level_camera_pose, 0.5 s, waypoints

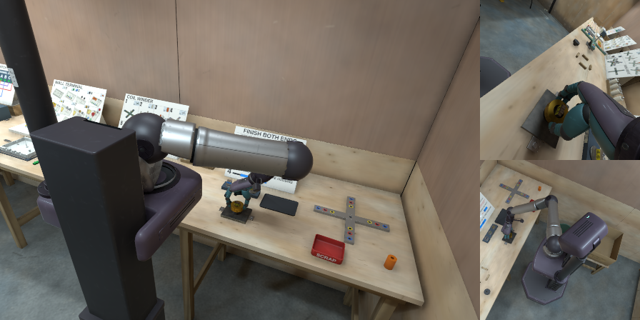R 39 737 911, 0 100 0, -96 0 28, 45, tips 17 17 124, 24 78 125, 6 77 125, -11 43 56, -22 42 51. Base. Camera 786, 3 50 87, 100 -7 0
R510684478500600500404500528045t500500500i500500500m500500500r500500500l500500500 B500500500

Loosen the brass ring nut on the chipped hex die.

R510684478500600500400500493053t500495500i500504500m500504500l501499501
